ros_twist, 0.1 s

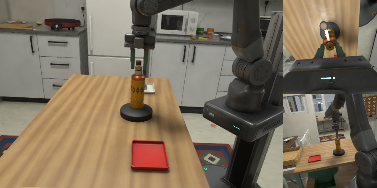R 501 -210 212, 0 0 -100, -73 68 0, 37. Camera 991 470 452, -55 -74 -39, -81 58 6

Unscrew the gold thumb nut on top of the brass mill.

twist: {linear: {x: 0.002, y: 0.006, z: 0.002}, angular: {x: -0.01, y: 0.00, z: -2.09}}
gripper: {position: 0.037}
